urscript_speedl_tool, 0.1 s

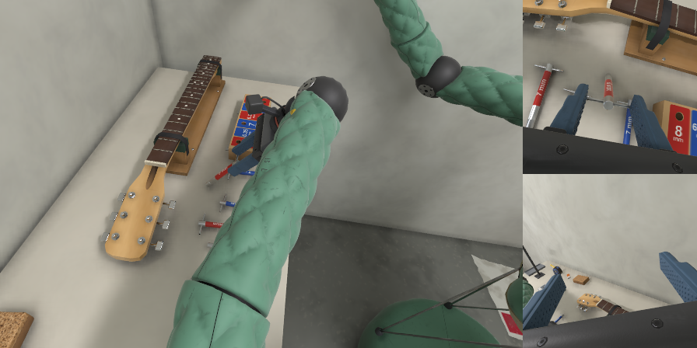R 30 67 723, -82 7 -56, -56 1 83, 110. L -17 431 425, -66 75 5, 8 0 100, 50. Camera 527, 6 74 67, 100 -8 0

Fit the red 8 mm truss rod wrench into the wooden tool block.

speedl(in_tool([0.000, 0.000, 0.000, 0.00, 0.00, 0.00]), a=5) # right
rq_move(0) # right
speedl(in_tool([0.053, 0.003, -0.059, 0.00, 0.00, 0.00]), a=5) # left
rq_move(163) # left
